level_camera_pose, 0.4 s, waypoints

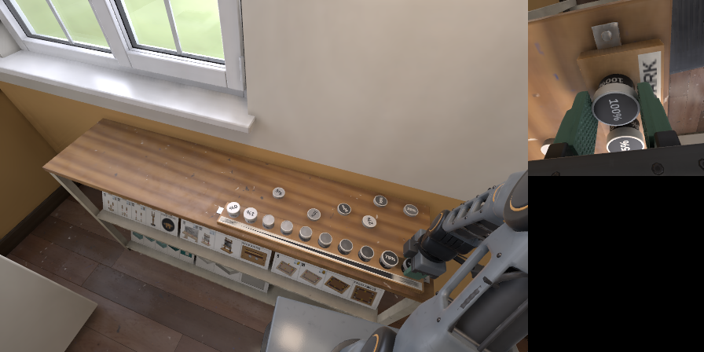R 394 667 248, 0 100 0, -34 0 -94, 41. Base. Camera 718, 0 77 64, 100 0 0
R599667312500600500466500406041 B500500500

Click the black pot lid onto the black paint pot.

R599667312500600500466500406060
